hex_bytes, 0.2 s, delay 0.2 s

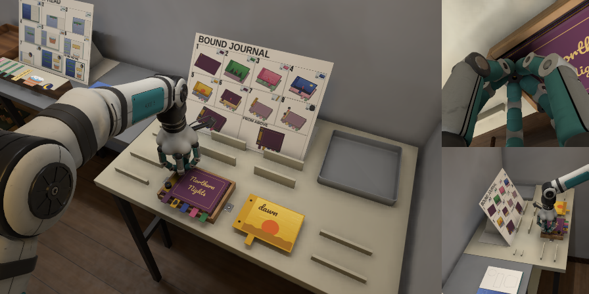R -130 652 563, 0 100 0, -46 0 -89, 13, tips 0 -14 146, 14 -5 146, 6 13 145, -10 11 146, -12 -10 145. Base. Camera 703, -2 72 70, 100 3 0

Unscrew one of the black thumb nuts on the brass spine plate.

8048098067F9802CD9E538008008008008008008008008007F280A7FA7F27F37FB800800800
